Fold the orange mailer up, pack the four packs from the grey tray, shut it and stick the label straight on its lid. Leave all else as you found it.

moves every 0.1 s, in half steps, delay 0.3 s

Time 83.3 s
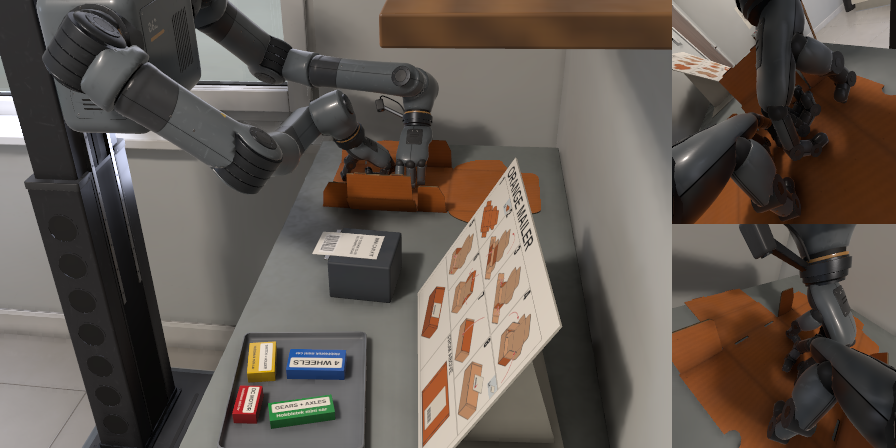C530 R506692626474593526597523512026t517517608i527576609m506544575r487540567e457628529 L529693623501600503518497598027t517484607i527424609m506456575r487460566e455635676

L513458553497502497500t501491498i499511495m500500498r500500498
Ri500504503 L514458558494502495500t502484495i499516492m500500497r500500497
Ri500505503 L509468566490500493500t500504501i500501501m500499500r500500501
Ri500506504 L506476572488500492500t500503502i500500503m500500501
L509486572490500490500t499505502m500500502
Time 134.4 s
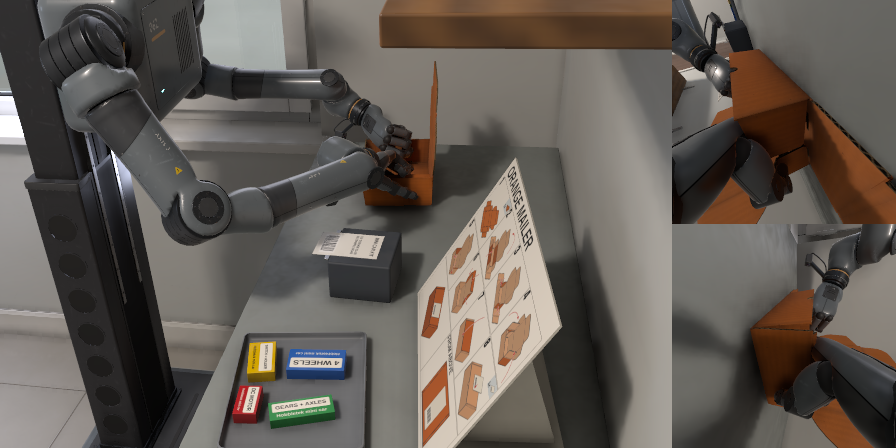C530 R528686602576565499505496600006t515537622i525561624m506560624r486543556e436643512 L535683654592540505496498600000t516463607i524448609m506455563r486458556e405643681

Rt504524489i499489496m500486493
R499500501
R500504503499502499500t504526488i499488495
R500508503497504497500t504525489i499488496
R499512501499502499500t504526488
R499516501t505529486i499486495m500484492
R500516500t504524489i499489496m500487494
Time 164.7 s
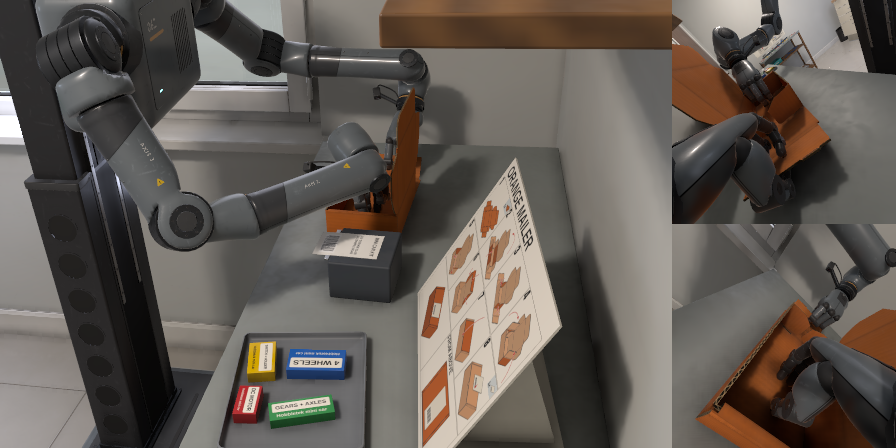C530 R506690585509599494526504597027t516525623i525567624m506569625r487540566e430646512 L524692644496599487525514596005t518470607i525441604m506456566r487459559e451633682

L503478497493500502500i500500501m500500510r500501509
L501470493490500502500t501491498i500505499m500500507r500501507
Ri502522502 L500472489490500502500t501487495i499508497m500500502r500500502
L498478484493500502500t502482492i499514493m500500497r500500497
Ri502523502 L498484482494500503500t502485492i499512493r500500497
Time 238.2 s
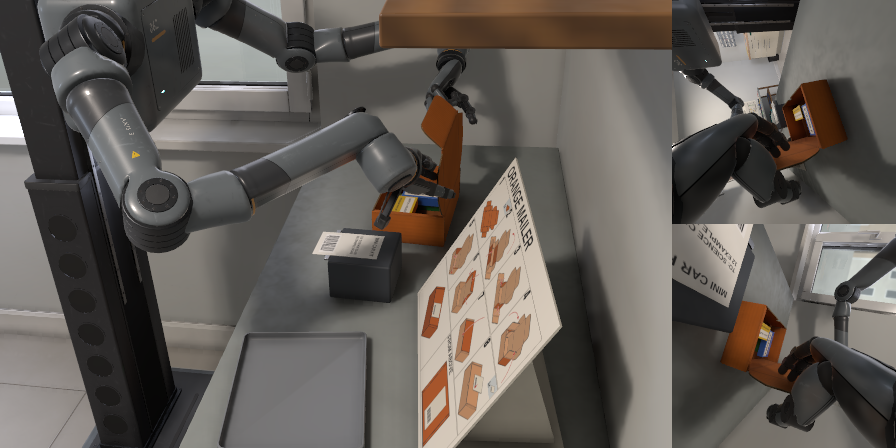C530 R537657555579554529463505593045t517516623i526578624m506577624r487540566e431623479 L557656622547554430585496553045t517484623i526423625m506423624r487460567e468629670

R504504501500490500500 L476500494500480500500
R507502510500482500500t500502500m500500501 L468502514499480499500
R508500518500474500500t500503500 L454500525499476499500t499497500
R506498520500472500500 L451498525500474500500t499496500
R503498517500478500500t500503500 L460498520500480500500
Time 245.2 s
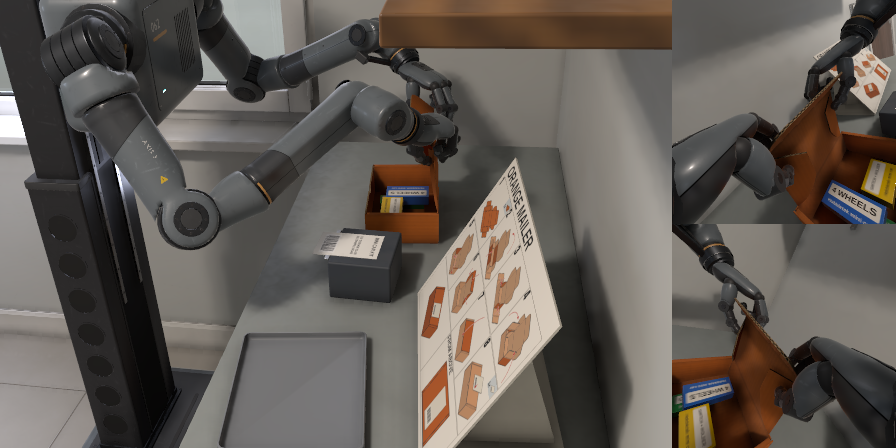C530 R534653571519592533580466550006t519542618i526569623m506560619r487540562e429645508 L538652611515592465426534558008t518459618i526432623m506436620r487459562e435646674

R465536502501510484500t499503500i499485497m500500502r500501497 L465532500497490483500t501486495i499517495m500509498r500499497
R470540502501508487500t498501501i499488498m500500501 L470538499495492487500t501485494
R476540502503508489500t499505499i499486497m500497500 L474540498495492490500t502484494i499516495m500504499
R482536502503510491500t501519492i499483494m500493497r500502499 L479534496496490493500t502481491m500505498r500499499
R483530503503510494500t502524489i499484494m500492496 L484528496496490496500t503476489i498519494m500510497
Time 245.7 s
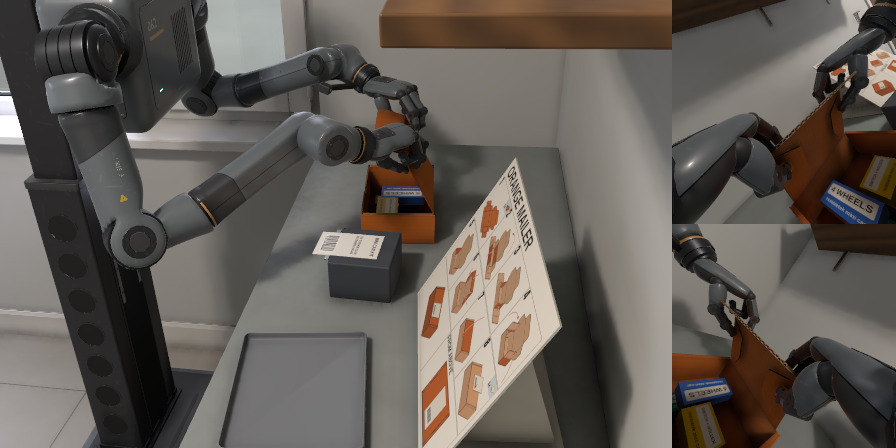C530 R523657573543585532574447541005t517539621i525564624m506558621r487541558e407653513 L527657612539584463431553549002t517459619i525437623m506444619r487459558e411650670

R490518505504508498500t503526487i499483493m500492496 L490516496496492499500t503474488m500511496r500499499
R496510504506508503500t504529486i498481493m500488495e485504519 L497508494496492504500
Lm500512494
Rm500488494 Lt505472486
Rt504526487i499484493m500489494
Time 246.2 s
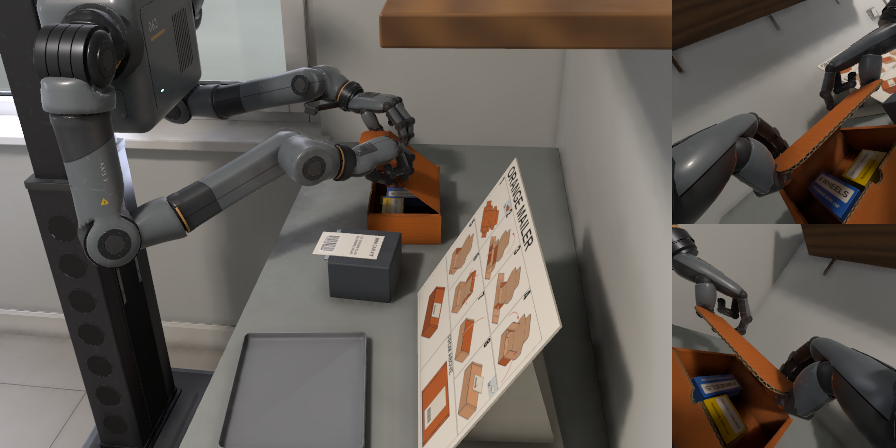C530 R520662573550581532575441532003t515539621i525560623m506556621r486543557e397656521 L523661612546580463429559539002t515461621i525440623m506443621r486457556e401651663

Rt503522490i499486494m500491495
Rt502519492i499488495m500493496
Rt502517493i499489496m500493497
Rt501513495i500492497m500495498
R499506501496494502500t501504498i500497499m500498499 Lt505473487m500513493
R500506497493490499500t500499500i500501500m500501500
R498508487491488497500t500499500m500501500
R498508476491486497500
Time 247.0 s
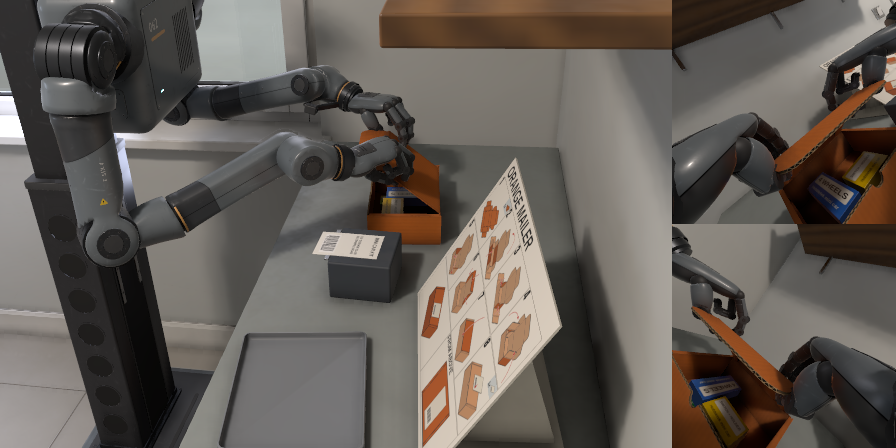C530 R520662573550581532575441531004t515538622i525560623m506556621r486543557e397656520 L523661611546580462429559539002t515461621i525440623m506443621r486457556e401651662

R499504466490486496500t500500499i500499500m500501500
R503496459489488497500t500498499i500499499m500502499
R509460462492496500500t501488500i501506499m500511501r500499504
R512422470494506503500t501481502i501515500m500518503r500498506
R504408496503518508500t501480502i502518501m500520503r500497507 Lt504474487m500514492
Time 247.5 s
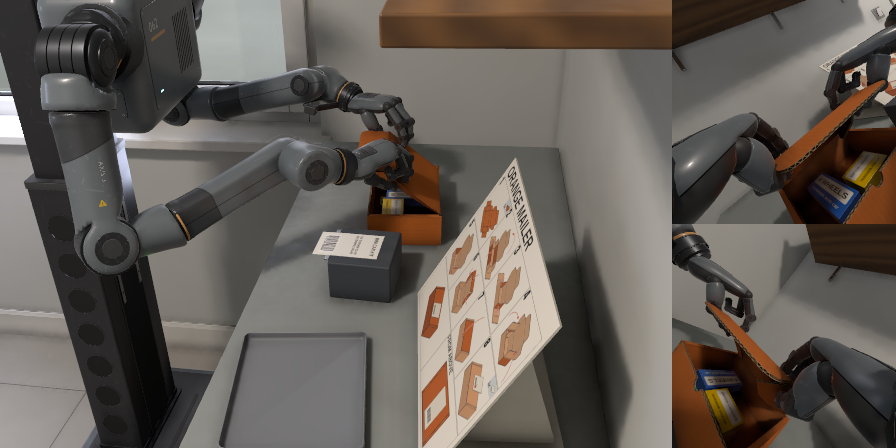C530 R519662568550581531568441544010t515535622i525566625m506558622r486543557e401651504 L523661611546580462429559539002t515460621i525440623m506443621r486457556e401651662

R494418527512528514500i501511501r500499505
R485448571519540518500i500503500r500500504e512530613
R482476607523546522500e517520610
R482496621526546522500r500500502e528506584
R488510615525542518500e540498557
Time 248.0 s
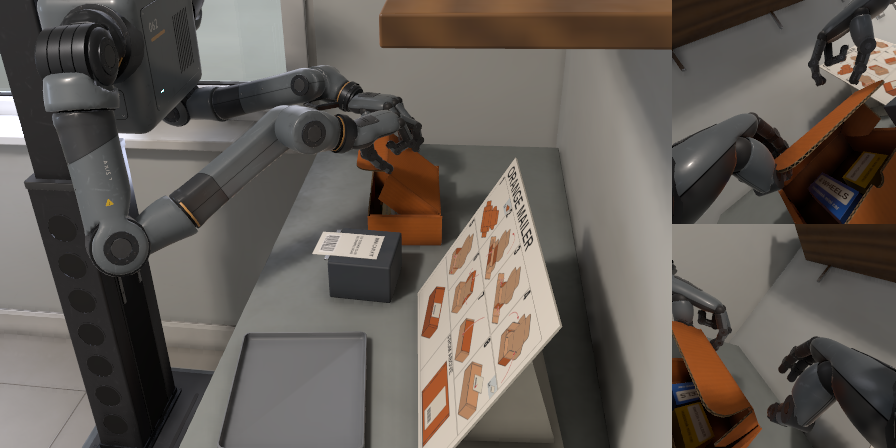C530 R519643567547584527578446532050t516514623i527582625m506580624r487540564e406654516 L523661611546581462429559539002t515460621i525440623m506443621r486457556e401652662

R494520594520534514500e543494536
R498522569516524509500e539492523 Lt503475488m500515491
R500514535509512505500e523494511
R500506511503504503500e509498503
hold
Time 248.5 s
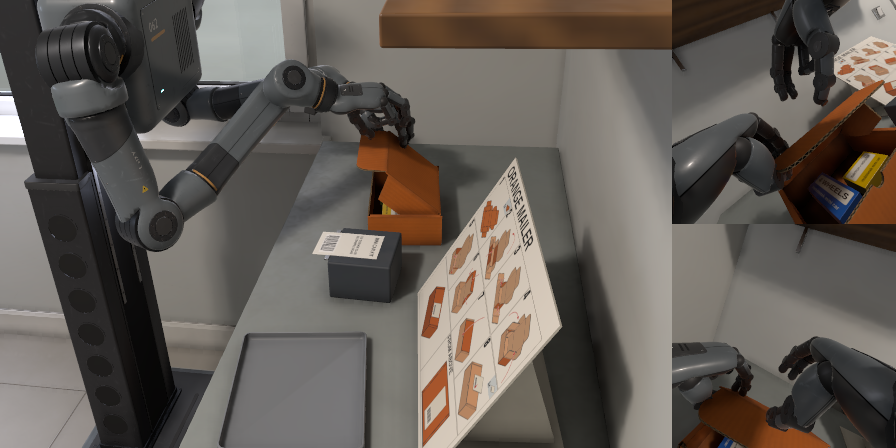C530 R515644596543586528590458489052t516513623i527581624m506581624r487540567e415654531 L523661611546580462429559539002t515460621i525440623m506443621r486457556e401652662

hold
Lt503477490i499515494m500514492
Lt502483494i499512496m500511493
Lt501487496i500510497m500510494
L501508501494510503500t501490497i500509497m500509495
L503508503487520505500t501492497i500508497m500508495e529480566
L506508505482526508500t500493498i500506498m500506497
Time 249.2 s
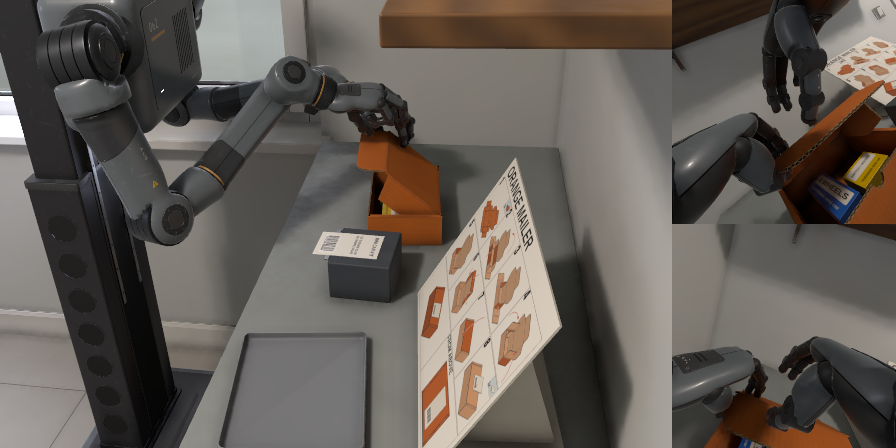C530 R515645599543586528590460485052t516513623i527581624m506581624r487540567e416654531 L523661611546580462429559539002t515461621i525440624m506443621r486457556e401652662

L506508508479532510500t500493498i500505498m500504498e555460590
L506508508478536512500t500489496i500506498m500505498e558468561
L506506508476538511500t500488496i500506498e557486527
L507504507475542509500t500487495i500507498m500507497e561500503
L506502505473544508500
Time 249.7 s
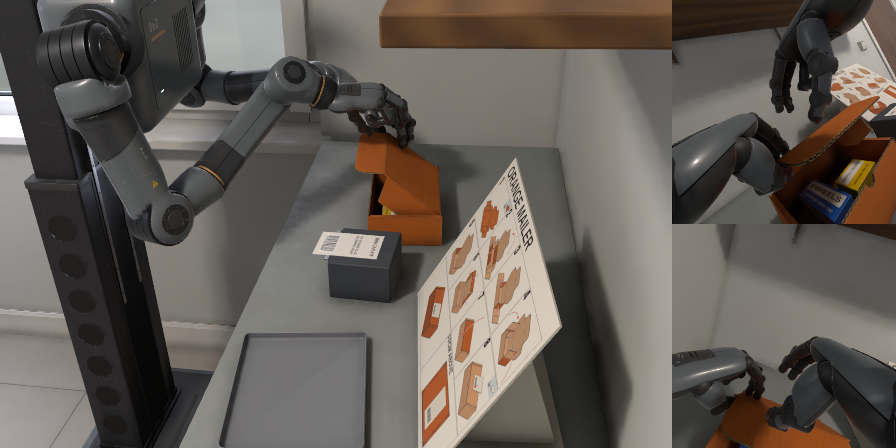C530 R515645599543586528590460485052t516513623i527581624m506581624r487540567e416654531 L523661611531575442435562545003t516463622i525441623m506445619r486457556e411644681

L506500505473542508500m500507498
L504500504478536506500t499488496i500505499
L503500503485528505500
L501500501489520503500
Lt501477490i500511496m500511494r500500501
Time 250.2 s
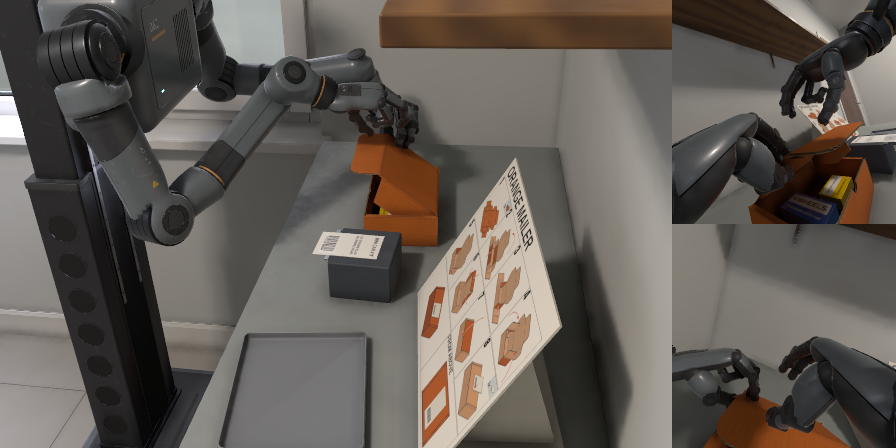C530 R515645599543586528590460485052t516513623i527581624m506581624r487540567e416654531 L524661612501560420448569551002t516463622i525442623m506445620r486457556e427645678

L500500500499504501500t502472486i499513494m500513492
Lt501474488i499512495m500512493
Lt502472486i499512494m500513492r500500499
Lt503470484i499513494m500515491
hold
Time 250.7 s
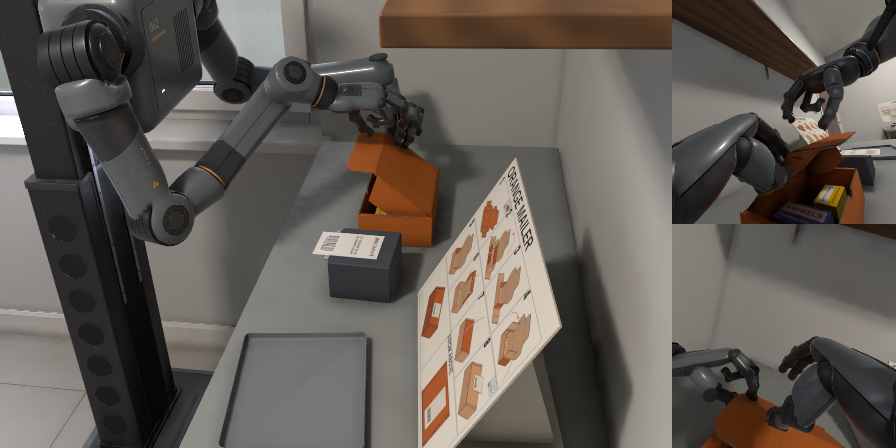C530 R515645599543586528590460485052t516513623i527581624m506581624r487540567e416654531 L524661612491554416453572551001t516462622i524443623m506445620r486457557e432645676

Lt503470485
R492516509500512500500e504498501
R482538519500530500500e510496504
R484546517498528493500e515496490
R490540510497512483500e509498473
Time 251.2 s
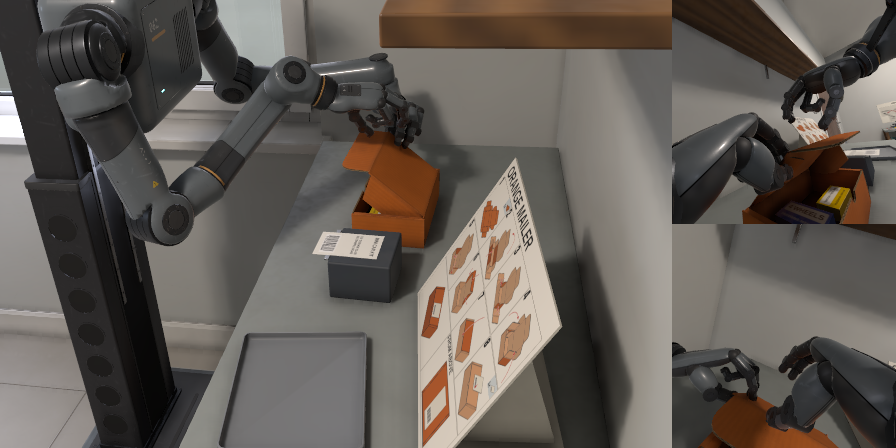C530 R515647600543586527590460482052t516513623i527581624m506581624r487540567e416654531 L524661612491554416453572551001t515462622i524443623m506445620r486457556e432645676

R499536499494502475500e500500465 Lt503474488i500510496m500514492
R504534496491500469500 L500496497501502499500t504471485i499512495m500516490
R510528495491500466500t500498500 L500496500t503474488i500509496m500514491
R514524497491498463500 Lt503478490i500507497m500513492
R515526495491498466500 L497502503500500497500t504474488i500508497m500515491
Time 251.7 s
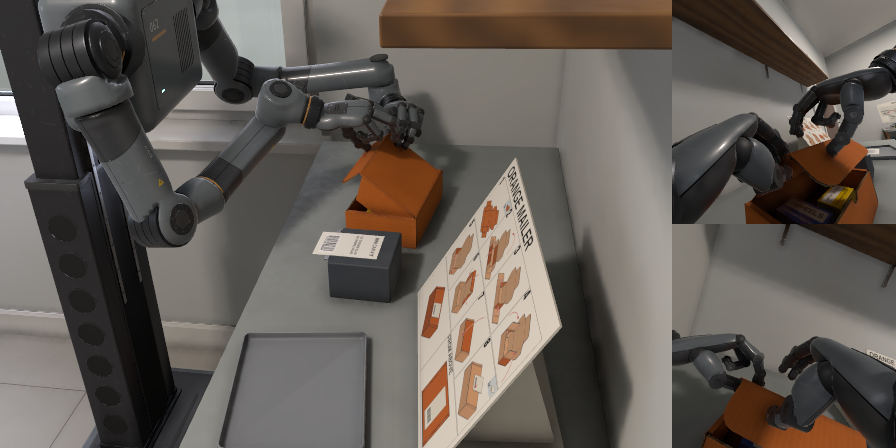C530 R513656601561577517578444472051t517514623i527581624m506581624r487540567e418653526 L524661612490554416453572552001t514462622i524444623m506445620r486457556e433645676

R513528495492500473500 L492508503498500493500t504470486i499511496m500516490
R510520495495500482500 L490506502t504470485
Rt498501501 Lt505468485i499513495m500518489
Lt505468484
Rt498502501 L496500499
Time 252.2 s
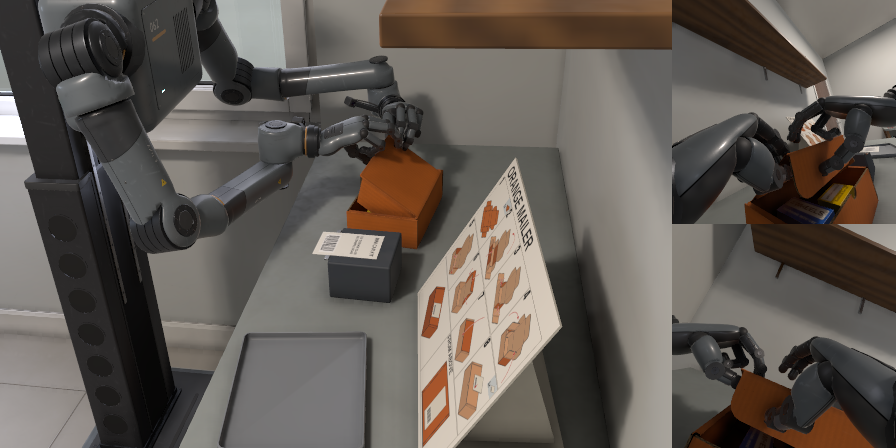C530 R516661601579560513561424477053t518511623i527581624m506581624r487540566e421652521 L523662612493553416455574551001t514462622i524444623m506445620r486457556e432646675

R506504497
Rt498503500r500500501
hold
R506508497500504503500 L494502500500502497500m500519488
R506518500502512510500t499503499 L490510502500502494500
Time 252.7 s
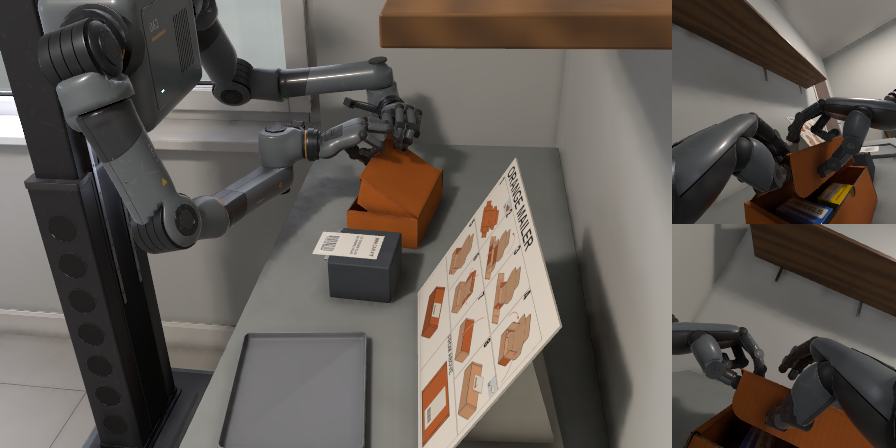C530 R516661601579559513561424477053t517511624i527581624m506581624r487540566e421652521 L523662612493553416455574550001t514462622i524444623m506445620r486457556e432646675

R504526501505516518500r500500502 L487516502497502492500
R506530500508510524500t499503499 L486518503497502489500
R508530497511504532500 L486520500497502489500
R513528495514500541500t500504500r500499503e492502520 L489518500498502490500
R513524495517500546500t501504500e494502524 L490516499498502493500
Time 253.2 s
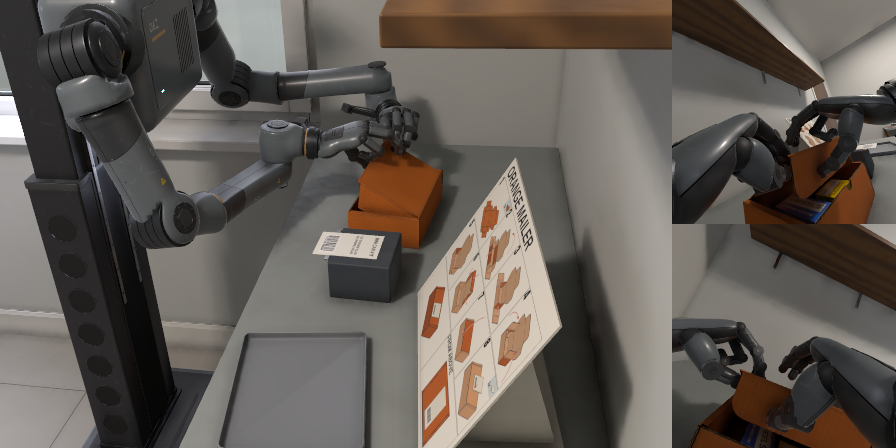C530 R515665601572568509567433470053t515511623i527581624m506581624r487540566e418653528 L522665613496552415460578549001t513462622i524445623m506445620r486457556e430647673

R510518495518500548500e498500528 L493512499498504496500t506467483i500510496m500519488
R504514498517500541500t503505500e508498518 L494508500
R501506501509498522500e510496507 L496504499503502500500
Rt504506500r500501499
Rt502507500i500498500m500498500
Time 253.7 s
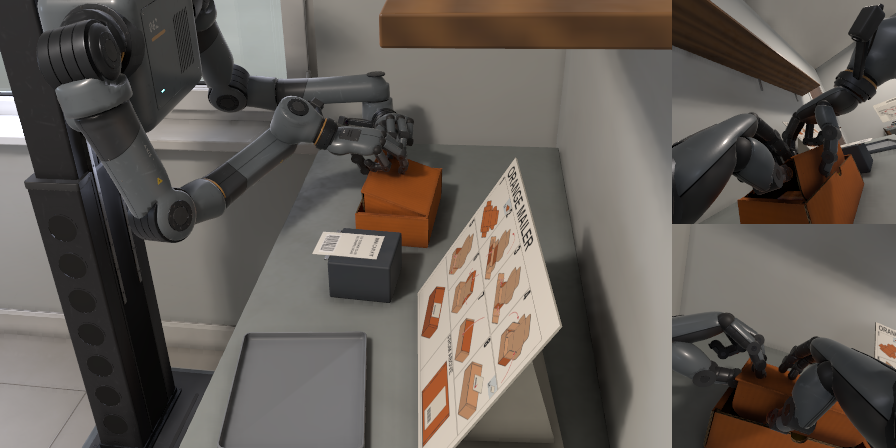C530 R516671601542589520587468462055t514511623i527581624m506583624r487539568e418654533 L520669613500549413466582547001t513463623i524446623m506445620r486457556e429648671

Rt502509500i500497500m500496500r500500497
Rr500500497 L499502499t504479492i500506498m500512494
Ri500498500r500500497 L503502497501500501500t501496499i500501500m500502499
Rr500500497 L507502501500500500500t500501500i500499500m500499500
L509502511t500501500i500498500m500498500
Rm500495500r500501498 L509500522t500499499i500500499m500499500
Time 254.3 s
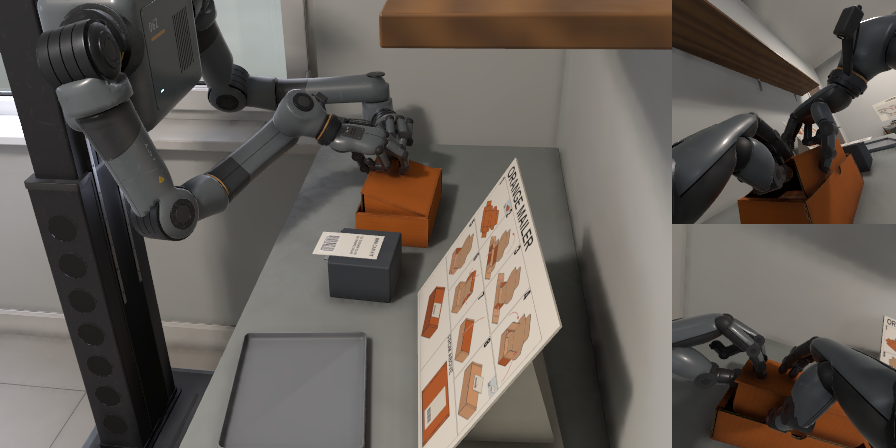C530 R516671601539590520588470463053t516512623i526578625m506585624r487540565e418653533 L520669613500550413466582547001t513463623i524445623m506445620r486457556e429648671

Rr500501498 L511498532t500499499i500500499m500499500
R500508497499496504500t500506500 L511492541503500500500t500503499i500496500m500495501r500500501
R497510494496484507500t500503500i500502500m500496500r500500501e516496466 L514484549507498498500t502512500i501488501m500487503r500501505
R493510493493478513500t500497500i501506500m500499500r500499504e526492455 L517478552517498497500i501488502r500502507
R491512497492486517500t500494500i501508500m500500501r500499505e525492480 L518476539531496491500t503508501m500491503r500502508
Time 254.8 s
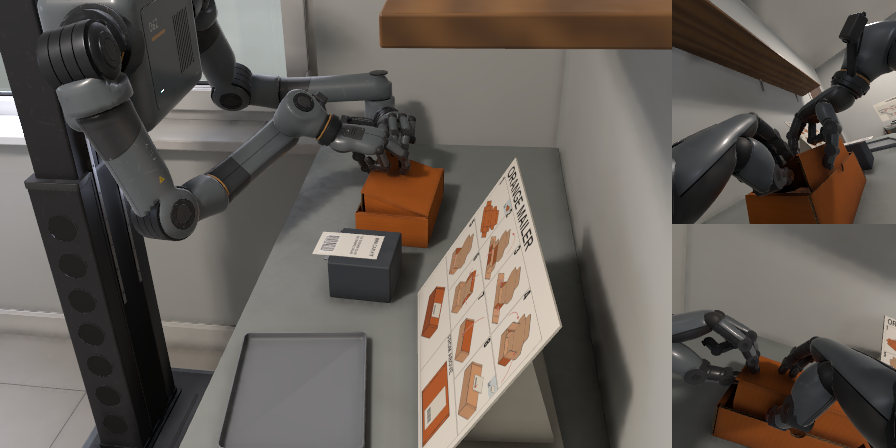C530 R516671601539590521588470463052t517513624i526578625m506586624r487541562e418653533 L523668619500550413466582547005t513465623i524444623m506443620r486457556e432647673

R492512503491498519500m500499500e524492501 L518476525541494486500i500496501m500497502
R493508504492502517500t500495500i500505500m500501500e522492515 L517478514543492486500r500500504
R490504502491502516500t500499500i500501500m500497500e515494517 L517482505538494489500r500500502
R484492493488498513500 L511490500520496494500
R471482484489496512500t500503500i500496500m500495500e504498490
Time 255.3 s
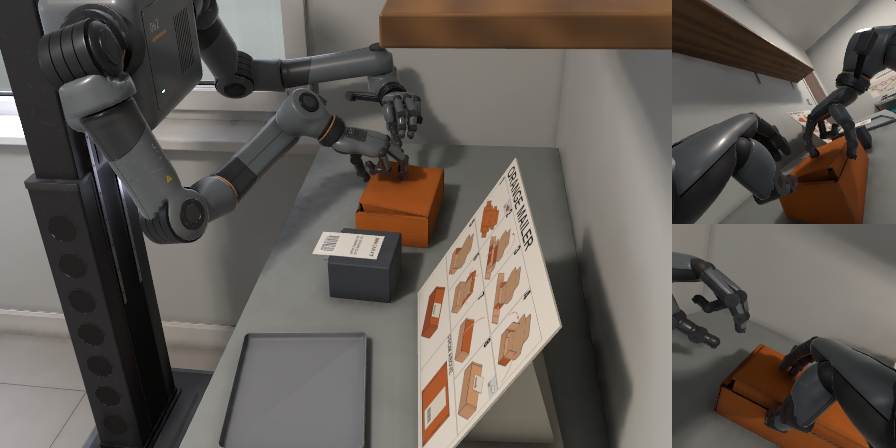C530 R514673601526595517594479474062t517508624i527585625m506588625r487540566e425651529 L527663629508570429470570565030t516477623i526431625m506430624r487460565e431641683

R455482474496498510500i500498500m500499500e499498466
R450492475502498510500t501513499i499493500m500495499r500500498e489502462
R470512485t500502500i500497500m500496500r500501500
R490526496500500503500t500509499i500494500m500494499
R499532501t500497500i500501500m500499500r500500501
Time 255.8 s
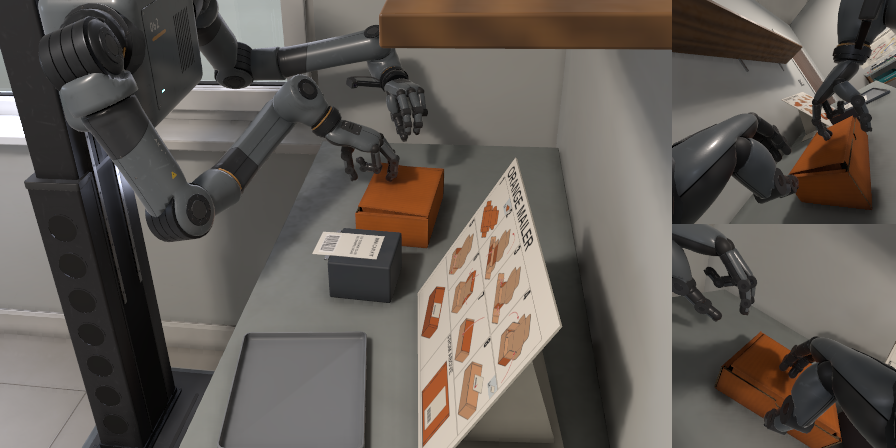C530 R505671597515598510596487476058t517510624i527584625m506585625r487540566e425651524 L530662630512578439470562573030t516477623i526430625m506430625r487460566e432639685

R500528503t500498500i500501500
R500514500
Rm500501502
Rm500501502 L501500501
hold
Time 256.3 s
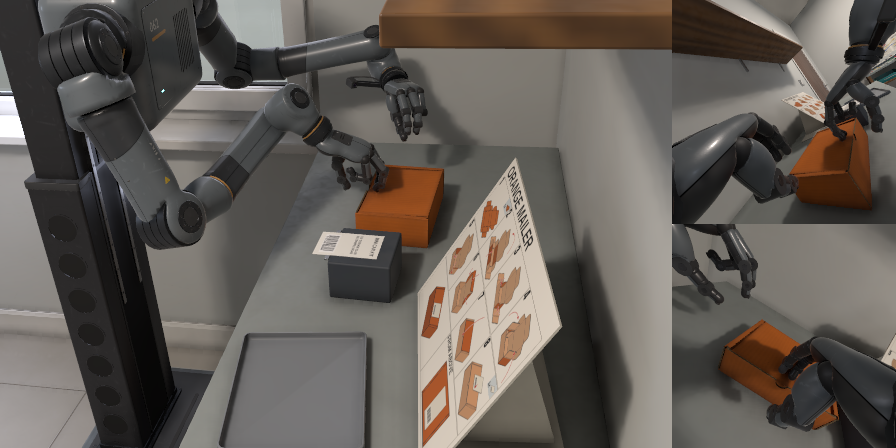C530 R503676596514598511596489476050t517514623i527581625m506580623r487540566e423652523 L529662630513578439471562573030t516477623i526430625m506430625r487460566e432639685

Rm500501502
hold
Rm500501503
hold
L503502500
Rm500502502 L504504501
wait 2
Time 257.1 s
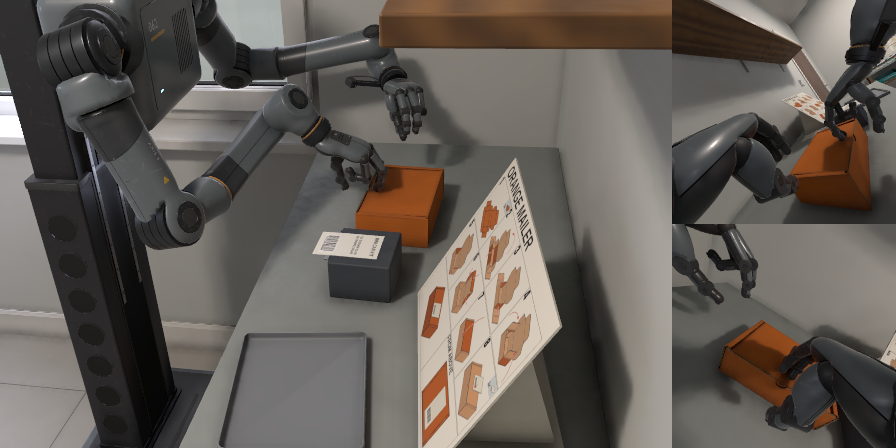C530 R503676596515598510596488476051t517513624i527581625m506580624r487540566e423652523 L529661630513578439471562573030t516477623i526430625m506430625r487460566e431639685

hold
R496496502
R489476503m500503502
R489462503
R489458503m500499499
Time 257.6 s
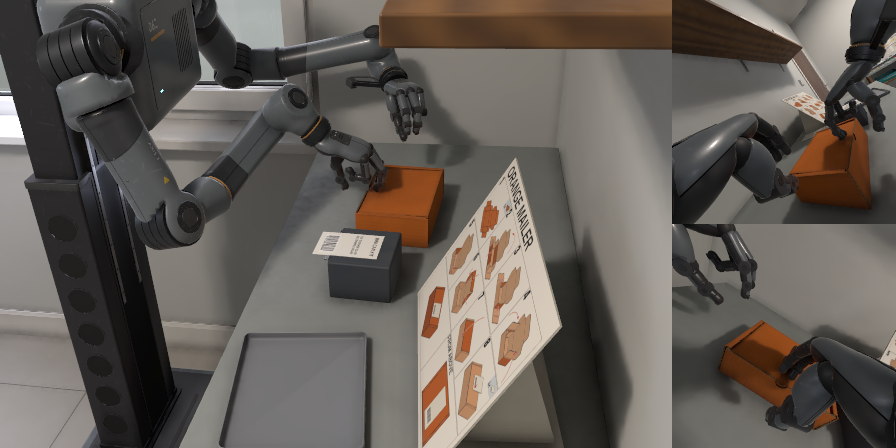C530 R502675596514598510596488476052t517513624i527581625m506582626r487540566e423652524 L529662630513578438471562573030t516477623i526430625m506430625r487460566e432640685

R490472502m500498498
hold
hold
hold
R503500500 L501500499
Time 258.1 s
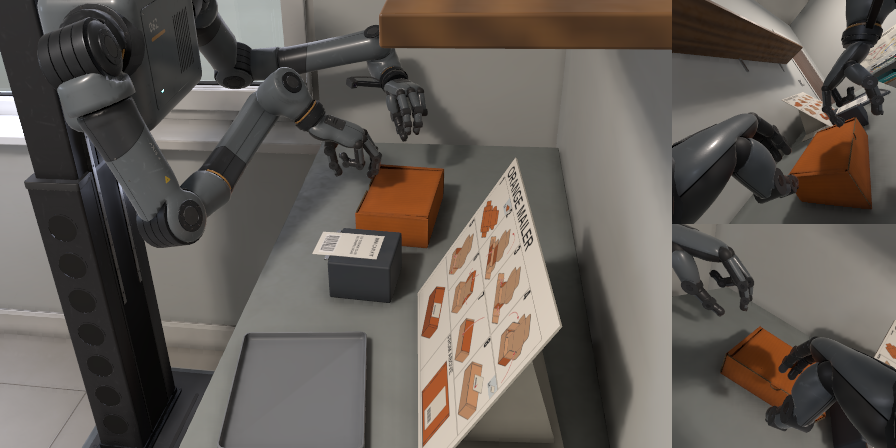C530 R499668597513599511597489476052t517513624i527581625m506581625r487540566e423652525 L529662630513578438471562573030t516477623i526430625m506430625r487460566e432639685

R504500498e507496496 L504500496 B498500501
R508500497e510496495 L508500494 B495500502
R513500495 L514498494500502500500 B493500504
R515498493 L517498494 B492500506
R521498492500502500500 L521500492 B490500507
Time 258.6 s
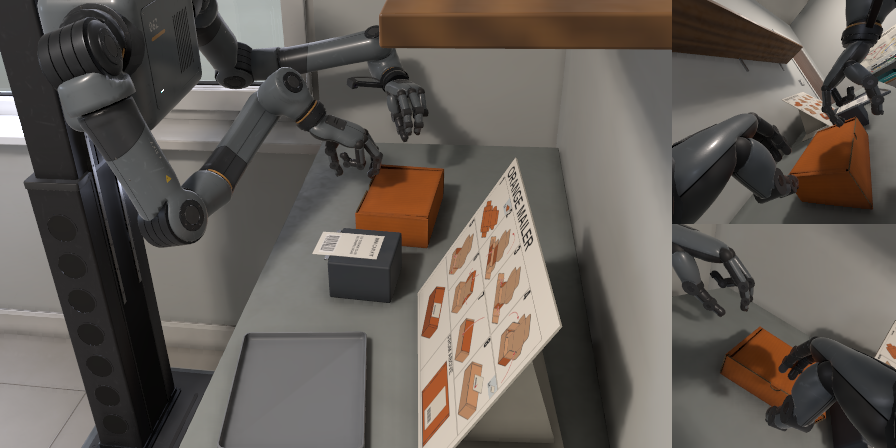C530 R500668597513599511597490477052t517513624i527581625m506581625r487540566e423651525 L530662630513578439470562573030t516477623i526430625m506430625r487460566e432639685

R524500489 L525502488500502500500 B488500507
R527500487500502500500 L529500484e534492493 B487500507
R528500482500504500500 L532498481500502500500 B486500508
R529500484 L533500479 B485500509
R531500485500502500500 L533500479501504499500 B484500509
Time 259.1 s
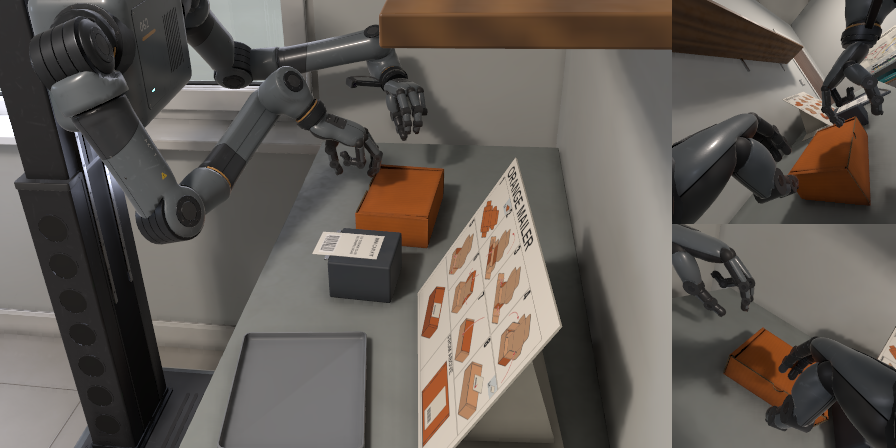C530 R500668598513599511597490478052t517513624i527581625m506581625r487540566e421650527 L530662632513578438470562572030t516477623i526430625m506430625r487460566e431639685

R531498482501504499500 L533500479 B484500509
R531498482 L535498478500502500500 B485500509
R529500481500504500500 L533500476501502501500 B485500509
R529500481 L533500479501504501500 B486500508
R525500482500504500500e514492491 L529500481500504500500 B487500508
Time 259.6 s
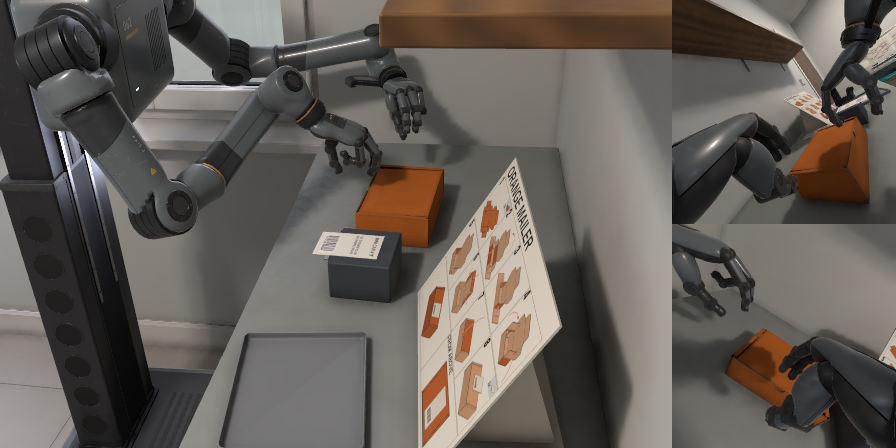C530 R500668599513598511597490478052t517513624i527581625m506581625r487540566e418649529 L529662632513578439469562572030t516477623i526430625m506430625r487460566e431637683

R522500485 L526500481 B489500507
R519500485 L522500482500502500500 B491500506
R517502485500502500500 L518500484 B493500504
R512502487500504500500 L514500485501502499500 B494500503
R505500491 L510500490 B496500502
